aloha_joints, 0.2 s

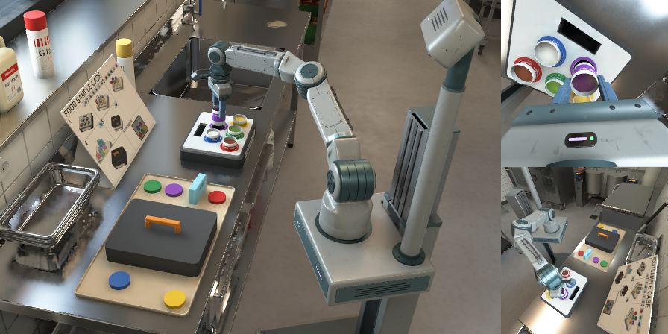R joints -87 -70 -110 57 -62 85 -51, 321 -617 115, 1 0 -100, 19 -98 0, 49. Torso joints 540. Base. Camera 653 1225 1217, -20 -79 -58, -98 21 4
[-1.514, -1.221, -1.911, 0.999, -1.089, 1.484, -0.897, 0.45, 0.540, 0.000, 0.000, 0.000]

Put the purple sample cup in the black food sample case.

[-1.505, -1.230, -1.916, 1.021, -1.095, 1.465, -0.887, 0.39, 0.540, 0.000, 0.000, 0.000]
